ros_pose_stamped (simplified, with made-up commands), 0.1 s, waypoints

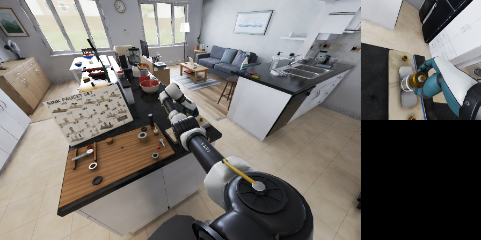R 506 -553 131, 0 -1 -100, -68 -74 1, 41, tips 14 17 124, 24 73 126, 6 73 125, -10 43 56, -22 42 51. Base. Head -42 38. Camera 58 -62 624, 58 -52 -63, -67 -74 0
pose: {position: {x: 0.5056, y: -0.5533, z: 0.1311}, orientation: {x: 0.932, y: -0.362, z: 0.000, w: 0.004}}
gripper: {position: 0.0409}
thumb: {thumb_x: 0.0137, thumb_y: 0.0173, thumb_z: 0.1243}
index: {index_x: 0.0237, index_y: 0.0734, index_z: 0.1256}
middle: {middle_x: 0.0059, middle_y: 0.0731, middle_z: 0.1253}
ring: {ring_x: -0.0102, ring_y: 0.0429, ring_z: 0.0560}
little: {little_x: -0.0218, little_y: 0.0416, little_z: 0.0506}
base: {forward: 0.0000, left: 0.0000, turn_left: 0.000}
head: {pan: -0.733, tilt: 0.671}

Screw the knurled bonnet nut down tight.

pose: {position: {x: 0.5070, y: -0.5529, z: 0.1317}, orientation: {x: 0.933, y: -0.361, z: -0.002, w: 0.001}}
gripper: {position: 0.0328}
thumb: {thumb_x: 0.0137, thumb_y: 0.0163, thumb_z: 0.1243}
index: {index_x: 0.0237, index_y: 0.0744, index_z: 0.1256}
middle: {middle_x: 0.0059, middle_y: 0.0741, middle_z: 0.1253}
ring: {ring_x: -0.0097, ring_y: 0.0417, ring_z: 0.0565}
little: {little_x: -0.0213, little_y: 0.0412, little_z: 0.0514}
base: {forward: -0.0002, left: -0.0007, turn_left: -0.001}
head: {pan: -0.727, tilt: 0.673}
